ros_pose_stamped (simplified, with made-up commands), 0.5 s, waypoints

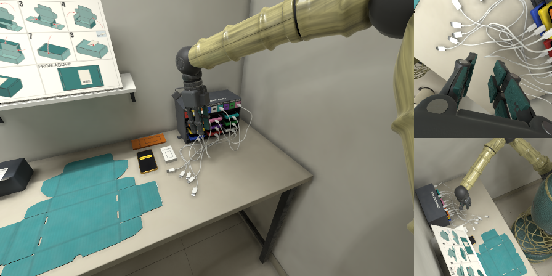R 729 48 182, -7 -13 -99, 87 -49 0, 32. Base. Camera 139 3 532, 83 3 -56, 3 -100 0
pose: {position: {x: 0.7286, y: 0.0480, z: 0.1818}, orientation: {x: 0.862, y: 0.501, z: -0.066, w: 0.039}}
gripper: {position: 0.0320}
base: {forward: 0.0000, left: 0.0000, turn_left: 0.000}

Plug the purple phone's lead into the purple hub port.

pose: {position: {x: 0.6659, y: 0.0507, z: 0.1590}, orientation: {x: 0.620, y: 0.780, z: -0.050, w: 0.062}}
